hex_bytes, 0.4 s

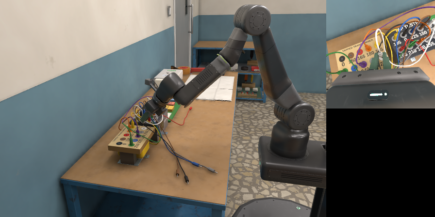R -94 481 1072, -54 77 34, 54 1 84, 11. Base. Camera 628, -1 38 93, 100 3 0

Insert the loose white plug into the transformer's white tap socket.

7E780081E80580D802FFF800800800
